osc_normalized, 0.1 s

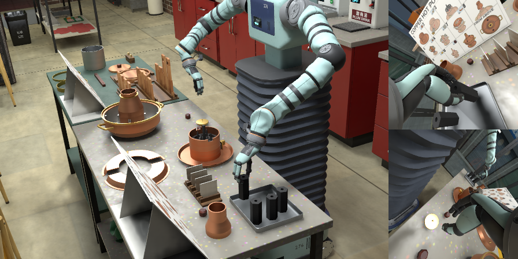R 315 -172 901, 0 1 -100, 1 100 1, 27, tips 13 20 104, 18 59 106, 4 59 105. L 460 529 865, 0 0 -100, -92 -38 0, 27, tips 13 -20 104, 17 -60 105, 3 -60 105. Base. Camera 1069 1702 1687, -32 -84 -44, -92 39 -7

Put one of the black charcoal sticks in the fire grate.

[0.000, 0.000, 0.000, 0.000, 0.000, 0.000, 0.33, 0.000, 0.000, 0.000, 0.000, 0.000, 0.000, 0.000, 0.000, 0.000, -0.021, -0.130, 0.047, 0.001, -0.001, -0.088, 0.68, 0.000, 0.000, 0.000, 0.000, 0.000, 0.000, 0.000, 0.000, 0.000, 0.000, 0.000, 0.000]
